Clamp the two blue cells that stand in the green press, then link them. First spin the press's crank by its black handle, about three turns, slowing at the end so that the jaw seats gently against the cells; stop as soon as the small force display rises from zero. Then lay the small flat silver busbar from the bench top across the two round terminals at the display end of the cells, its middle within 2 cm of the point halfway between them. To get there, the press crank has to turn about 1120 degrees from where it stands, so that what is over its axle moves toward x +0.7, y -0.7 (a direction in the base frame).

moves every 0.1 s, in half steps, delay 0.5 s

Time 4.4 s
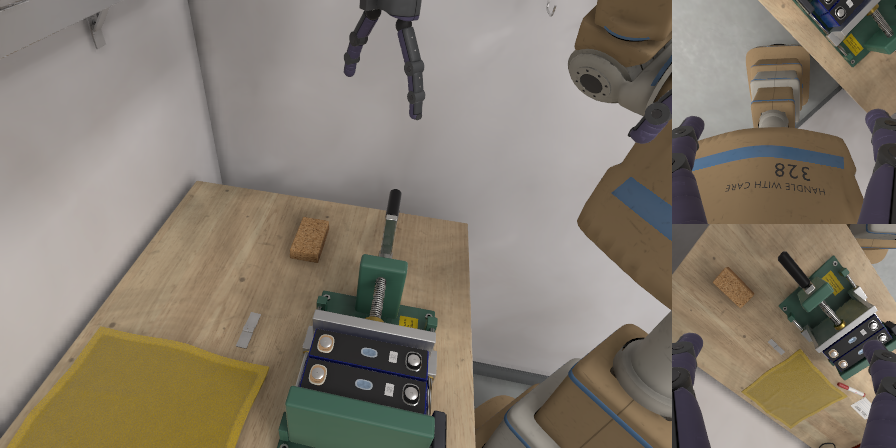C542 R516563389500600500554500416126t500426646i500574647e566491363 L572541310500600500445500584126t500575646i500426647e637489290

R504496500 L504498500
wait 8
R504500500t500501500i500499500
R506512501496492500500t500512500i500488500e494500503
R511528505494484499500e493500509
R513540509490476499500t500510499i500490499e489502513
R515546509488472499500t500507499i500490499e481504514
R515552511488470499500t500506500i500489500e471510513
R515556511488470497500t500506500i500488500e461516514
R515558511488468497500t500506500i500488498
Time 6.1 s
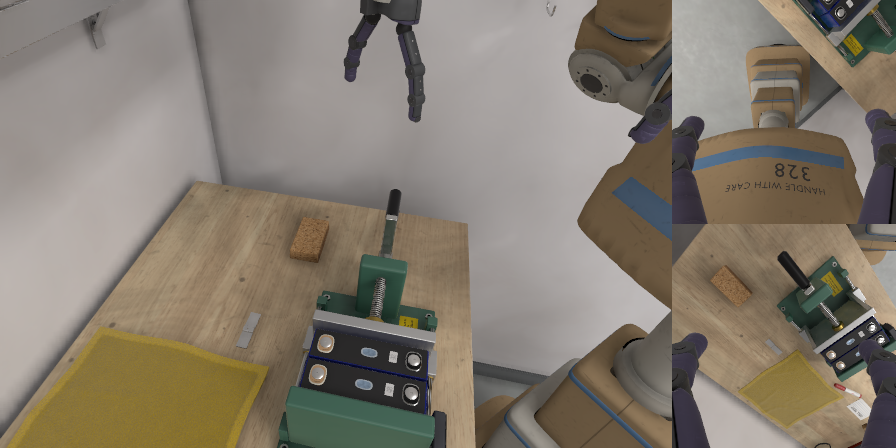C542 R517566389501600497559497420112t500435647i500564647e566491364 L572541310500600500445500584126t500575646i500426647e637489290

R515556511488468497500t500507500i500488494
R515554511488468499500t500508500i500487488
R517554510488468499500t500508500i500487486
R515552509488470499500t500508496i500489490
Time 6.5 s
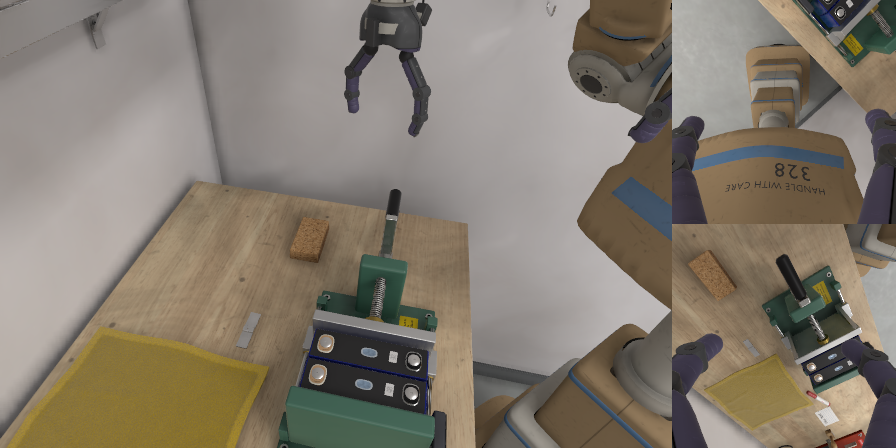C542 R519578392504599488575489435092t500444646i500552647e560493367 L572541310500600500445500584126t500575646i500426647e637489290

R513546509488474499500t500508493i500490495
R513542507490476499500t500509490i500490499
R511536507492478499500t500512488i500495500
R511528505494482499500t500510491i500496500
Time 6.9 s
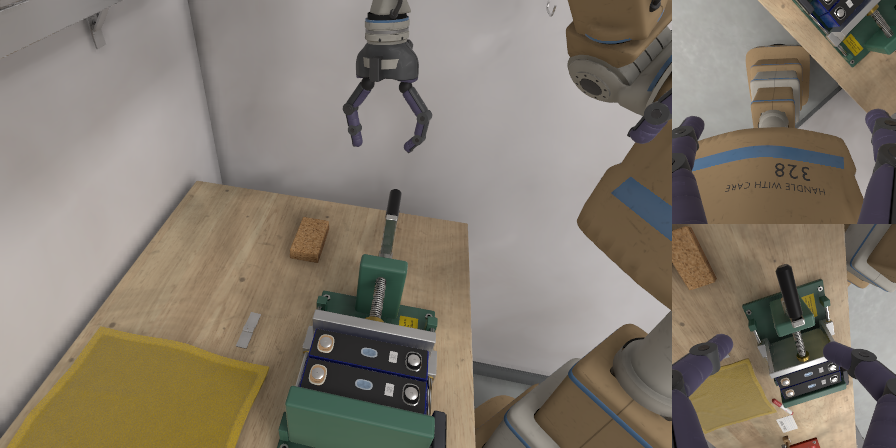C542 R522591394510598480588482456065t500453646i500534636e550499370 L572541310500600500445500584126t500575646i500426647e637489290

R508520503496488498500t500508495
R506510501498494500500t500505498
Rt500505500
Rt500505500
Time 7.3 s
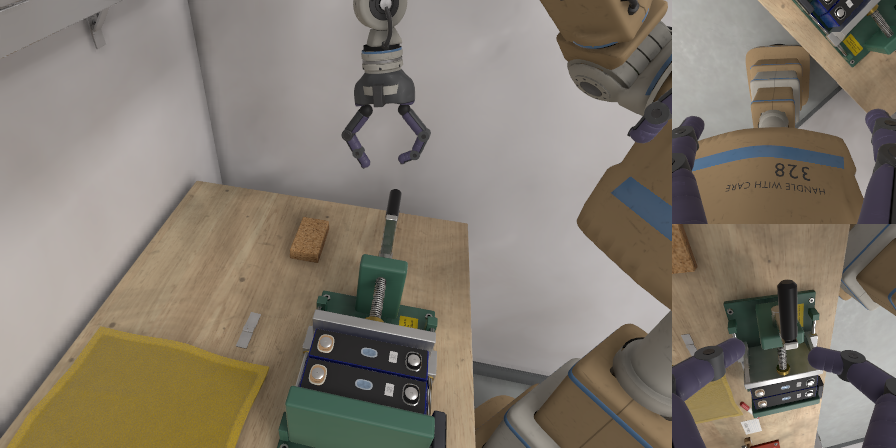C542 R524601396515596475594478475041t500466635i500523631e542505375 L572541310500600500445500584126t500575646i500426647e637489290

Rt500506499i500497498
Rt500502500i500499500
Rt500500499i500497499
R506496499t500499501i500501501
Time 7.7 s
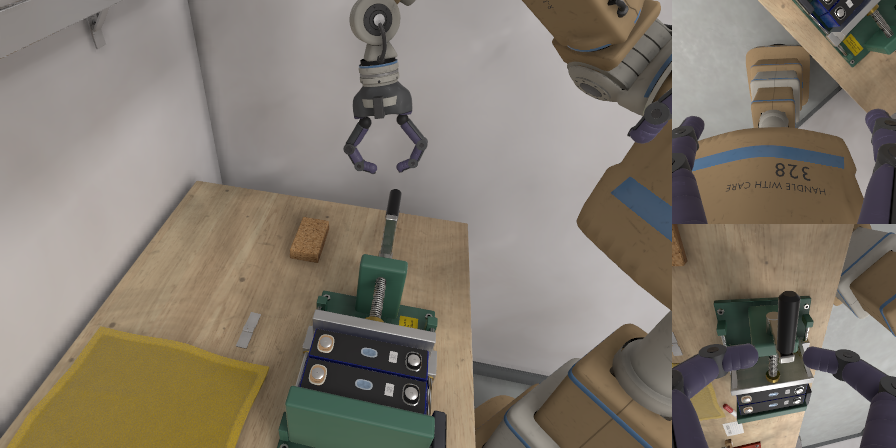C542 R524604396517595474596477481031t500474630i500521631e540508376 L572541310500600500445500584126t500575646i500426647e637489290

R506494499
hold
hold
hold
R508510495
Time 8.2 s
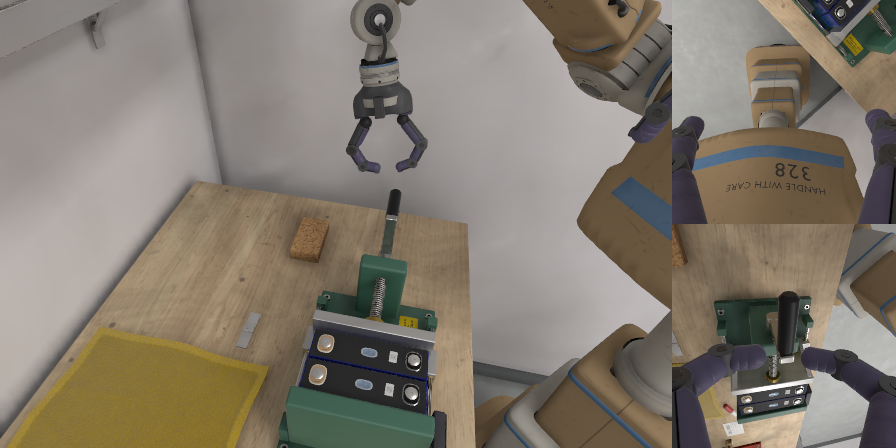C542 R524604396517595474595477481025t500478630i500519630e540507376 L572541310500600500445500584126t500575646i500426647e637489290

R511526491
R513534489
R513536489
R513534489
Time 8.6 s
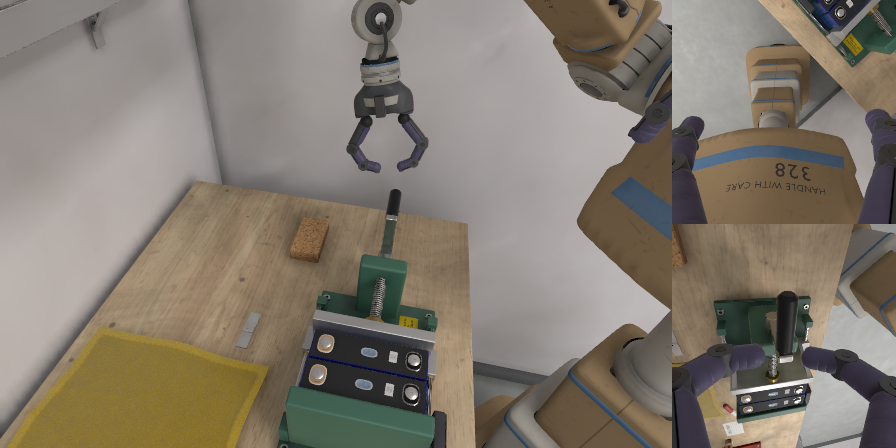C542 R524603396517595474595477481026t500478631i500521631e540507376 L572541310500600500445500584126t500575646i500426647e637489290

R513532489
R513528491
R511524493
R509520493e492512503
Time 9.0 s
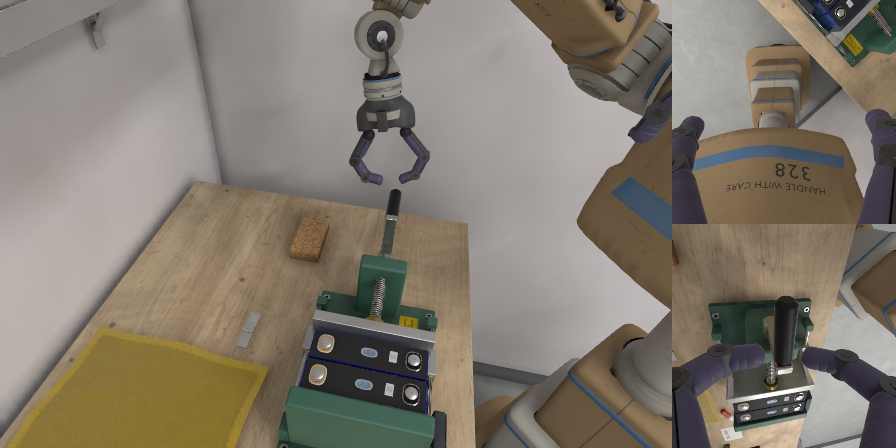C542 R526611394517595474595477481026t500478631i500521631e537512374 L572541310500600500445500584126t500575646i500426647e637489290

R504514496
R476506504
R445500513500500504500
R425508517t500500499
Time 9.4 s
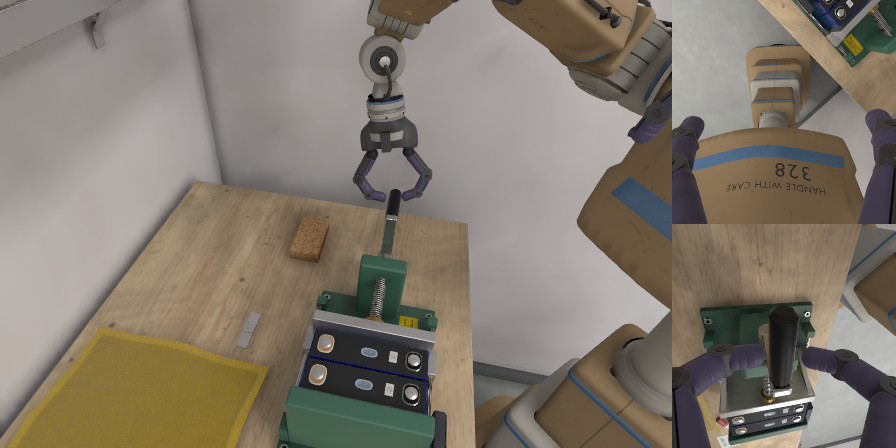C542 R528618392517595474595477481026t500478631i500521631e535516372 L572541310500600500445500584126t500575646i500426647e637489290

R417526518i500496499
R423546517500502500500i500495499
R439560514500502498500i500495499
R459564510500500498500
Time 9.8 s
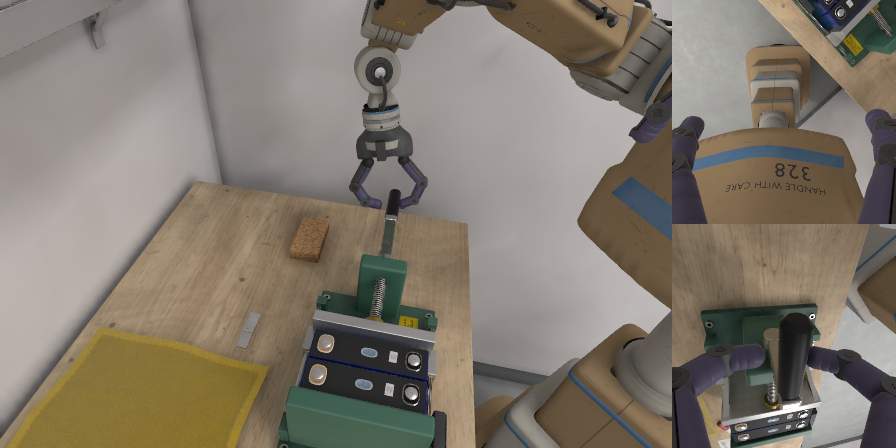C542 R523620393517595474596478481030t500478631i500525632e533518375 L573541310500600500445500584126t500575646i500426647e637489290

R476560504500500498500i500494498
R488550501500500498500i500493497
R500538500498500496500
R520514496
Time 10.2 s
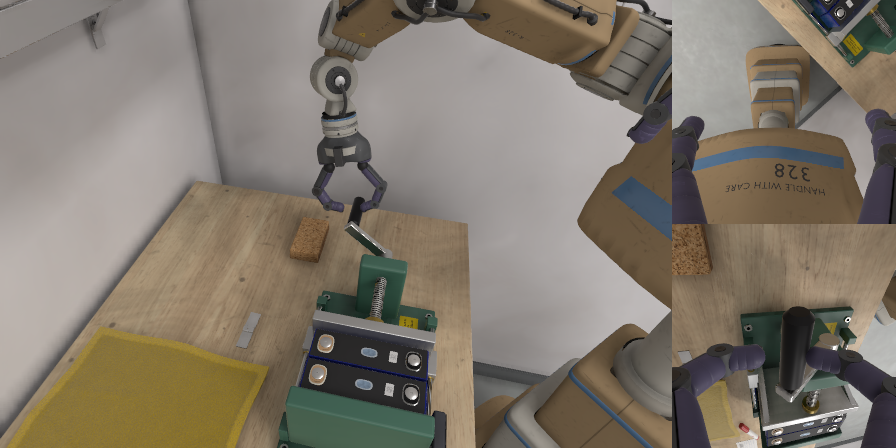C542 R507630396518595474595476481029t500478630i500524632e527528386 L572541310500600500445500584126t500575646i500426647e637489290

R539488492
R549480489i500502501
R549488489i500503502
R537518492500500496500i500503502
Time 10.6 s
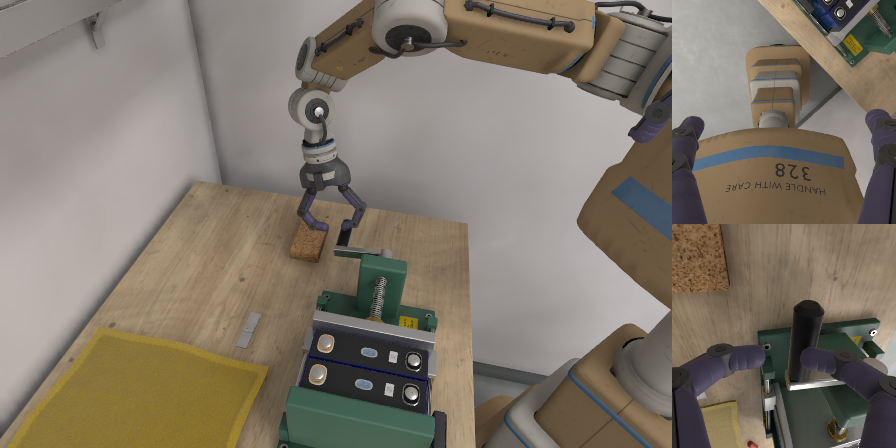C542 R503641397522594473594473481024t500478630i500518629e524539392 L572541310500600500445500584126t500575646i500426647e637489290

R528550493499500492500i500503501
R534566495499500490500t500500501
R547566492497500490500i500501500e493570495
R567556486497500490500e500562484
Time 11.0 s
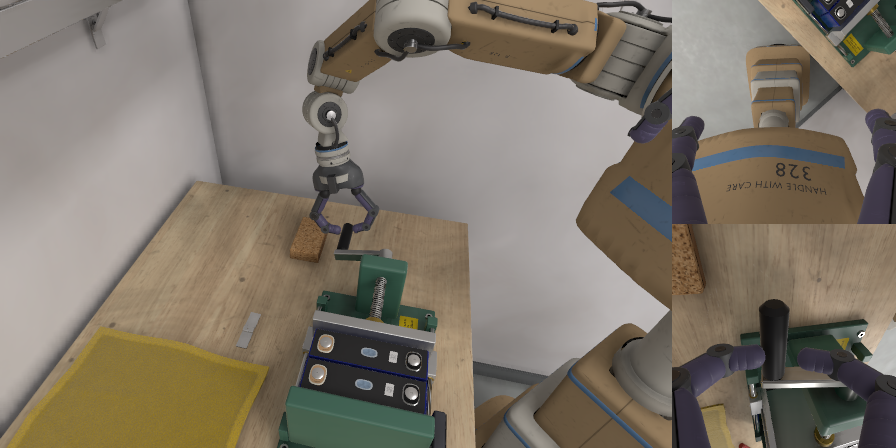C542 R511640395521594473594473481024t500478629i500518629e525536386 L573541310500600500445500584126t500575646i500426647e637489290

R581542482499500490500t500498502
R586520480499500492500t500498503
R592504479497500494500t500497504
R594482479
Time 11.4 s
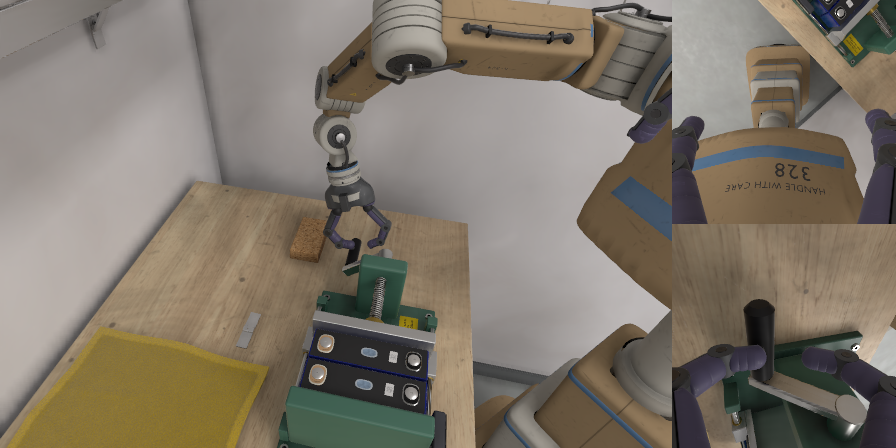C542 R519652394527592471592467481025t500480628i500521631e523547385 L572541311500600500445500584126t500575646i500426647e637489290

R590460479500500498500
R577442483502500500500
R563432486500500502500t500505499
R543428490500500504500t500506498
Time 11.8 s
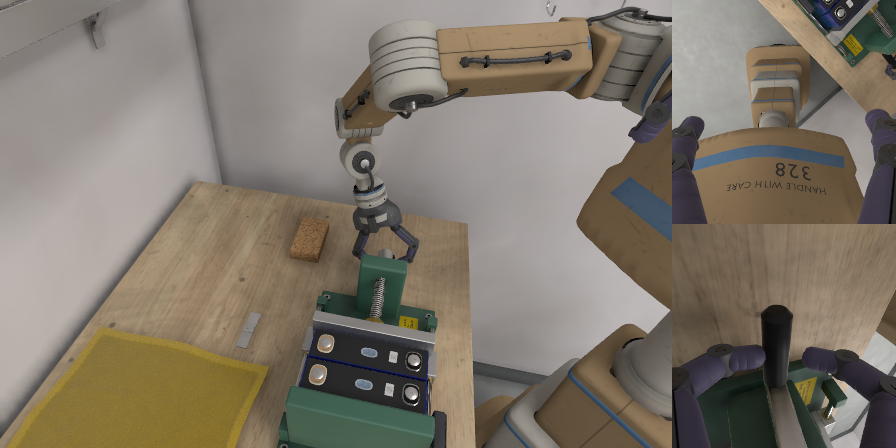C542 R536658390532590471590461482028t500476631i500521631e524553379 L572541310500600500445500584126t500575646i500426647e637489290

R528432493501500506500t500508497
R516442495500500504500t500509496
R504452498500500504500t500509495
R486480501t500508495
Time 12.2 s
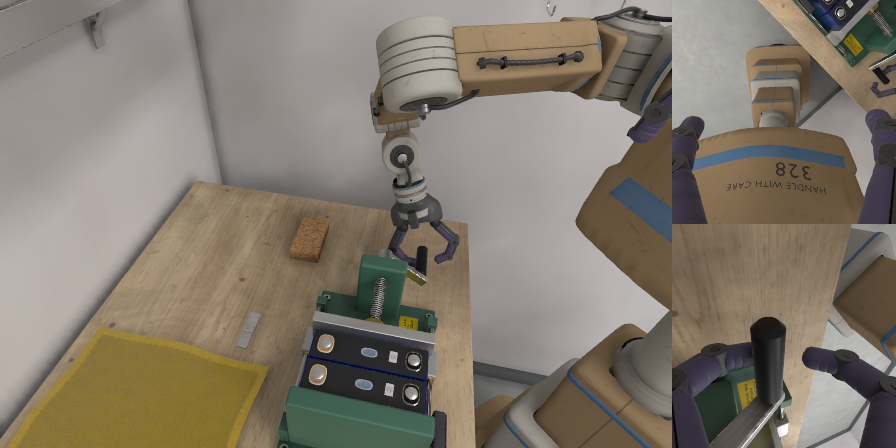C542 R551648387531590471591463481032t500473633i500521631e526546371 L572541310500600500445500584126t500575646i500426647e637489290

R469504507t500507495e495496515
R459512510t500504496
R455504510500500502500t500501498
R465474507501500506500t500496502
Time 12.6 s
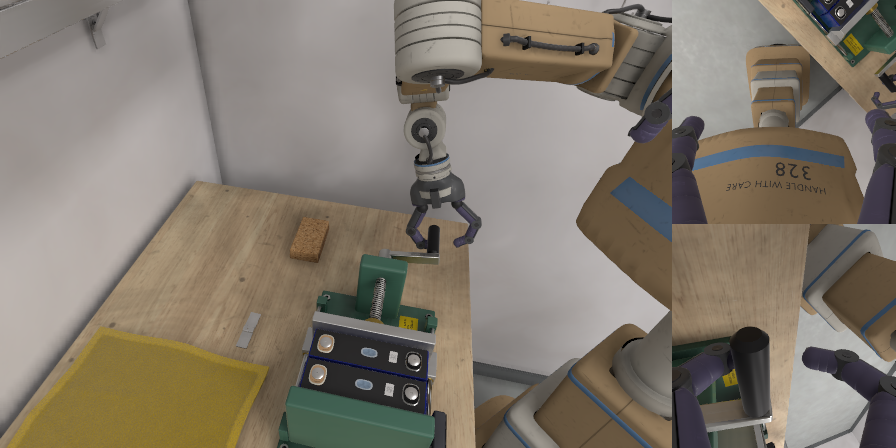C542 R554637387528592472592466481028t500477632i500521631e529536368 L572541310500600500445500584126t500575646i500426647e637489290

R470440505501500510500t500495503e518438500
R459422508503500512500i500493497e526422502
R439422512503500512500i500491496
R419436516503500512500i500490495
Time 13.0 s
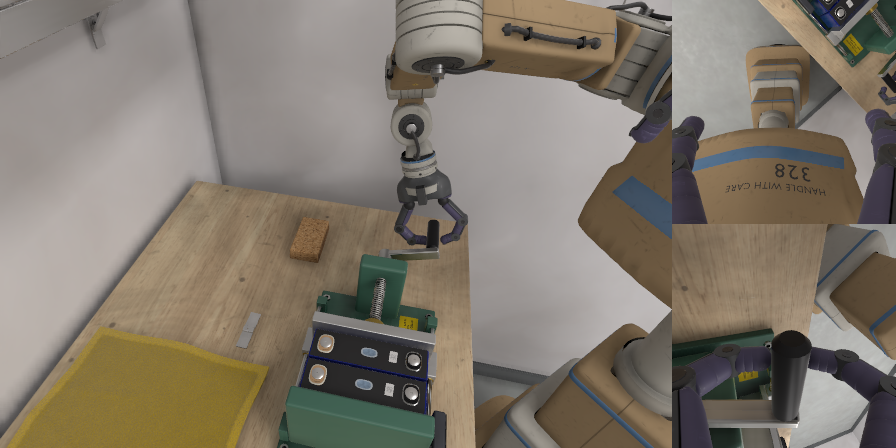C542 R546638388528592471592466481022t500484627i500522631e528536371 L572541310500600500445500584126t500575646i500426647e637489290

R407460519501500510500i500489494
R404488521501500506500
R404512521500500504500i500490495
R415538518
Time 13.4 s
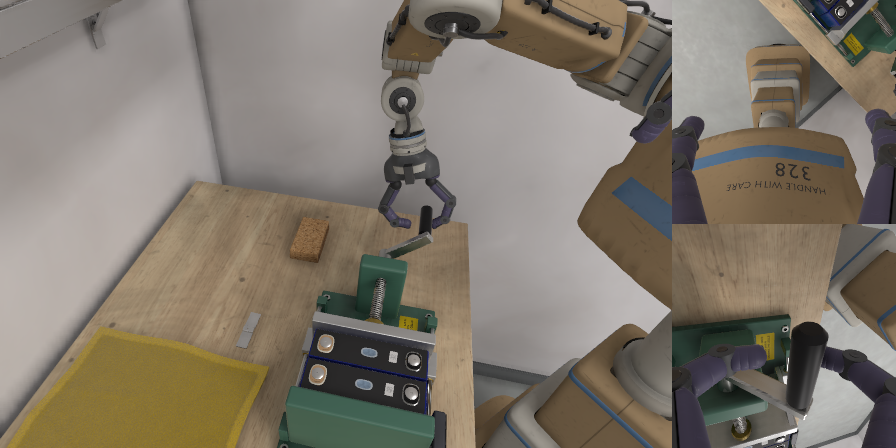C542 R536625390521594473595474481032t500479630i500527633e533522371 L573541310500600500445500584126t500575646i500426647e637489290

R427556517500502500500i500493498
R451564511500502498500
R469566507500500496500i500496500
R488556503500500496500i500500501
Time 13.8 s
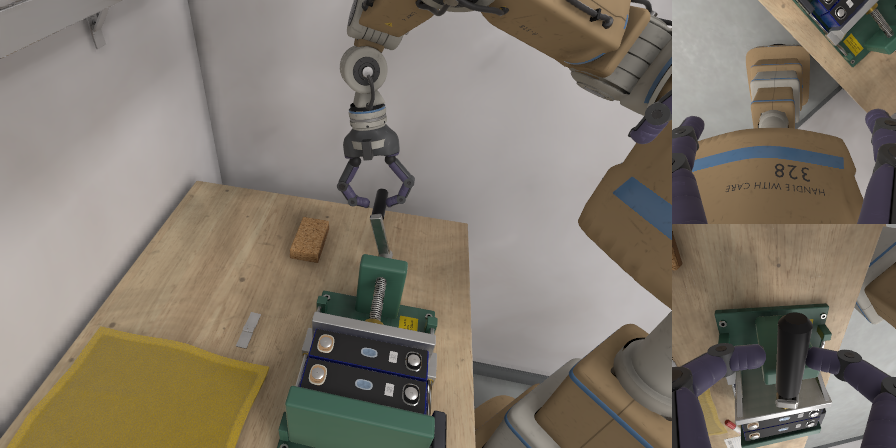C542 R516622394517595474596477481026t500479630i500521629e531522379 L572541310500600500445500584126t500575646i500426647e636489290

R502544500500500498500i500502502
R522514494498500500500i500503502
R535490491i500505503
R529484493i500505503
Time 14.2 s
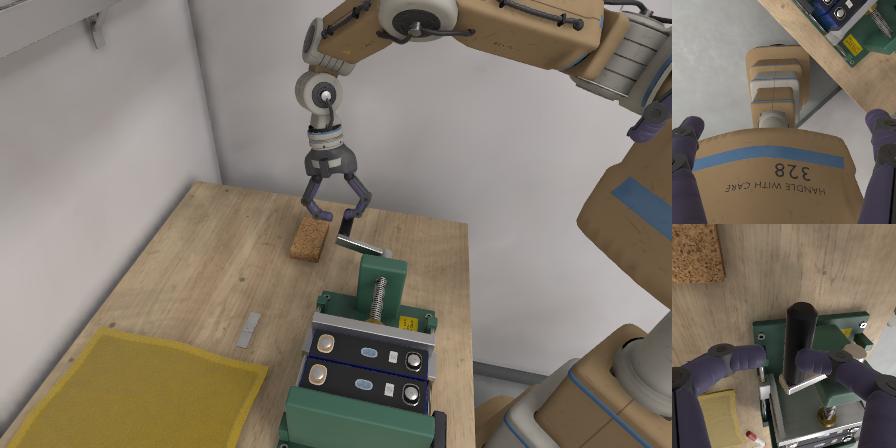C542 R504636397520594473595474481020t500479630i500515627e525535389 L572541310500600500445500584126t500575646i500426647e637489290

Ri500504502 L506498497
hold
hold
R522492496i500501500
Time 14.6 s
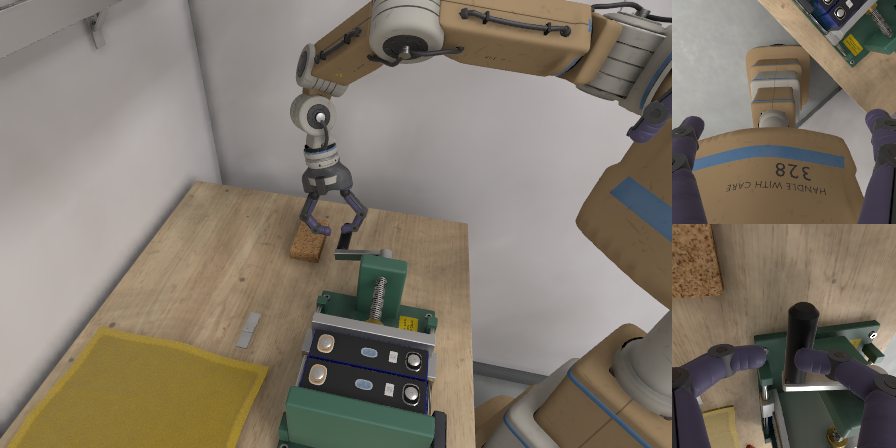C542 R506641396521594472594473481022t500479630i500517629e524538389 L572541310500600500445500584126t500575646i500426647e637489290

R541494490
R539518490500500496500
R529548493499500492500
R534566495499500490500
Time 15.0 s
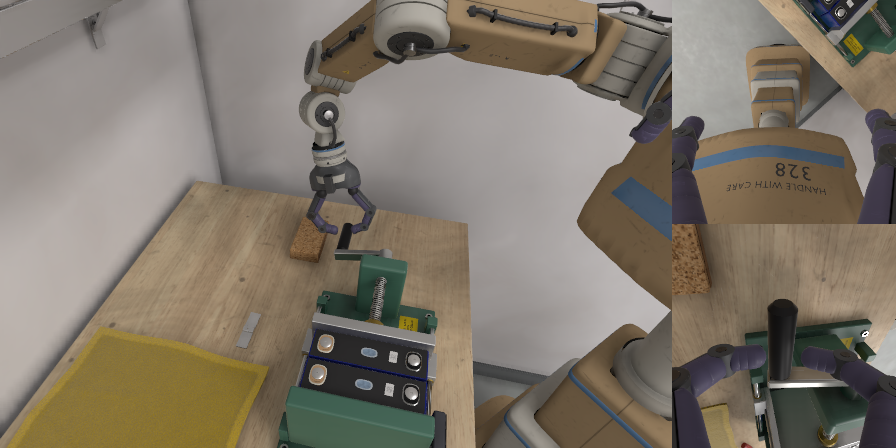C542 R507640396521594472594473481025t500479630i500520631e524538388 L572541310500600500445500584126t500575646i500426647e637489290

R547568492497500490500
R565554486497500490500t500499501e497558484
R581540482499500490500e501552468
R588522480499500492500t500497503e505534463
